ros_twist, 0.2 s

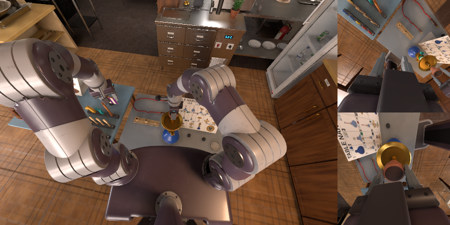R 385 -11 438, 0 0 -100, -100 0 0, 57. L 376 315 581, 14 4 -99, 37 -93 1, 46. Base. Camera 7 4 1118, 49 2 -87, 4 -100 0

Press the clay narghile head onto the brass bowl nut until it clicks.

right_twist: {linear: {x: -0.003, y: 0.029, z: -0.081}, angular: {x: 0.00, y: 0.00, z: 0.00}}
right_gripper: {position: 0.047}
left_twist: {linear: {x: 0.004, y: 0.001, z: -0.002}, angular: {x: 0.00, y: 0.00, z: 0.00}}
left_gripper: {position: 0.046}
cmd_vel: {linear: {x: 0.000, y: 0.000}, angular: {z: 0.00}}
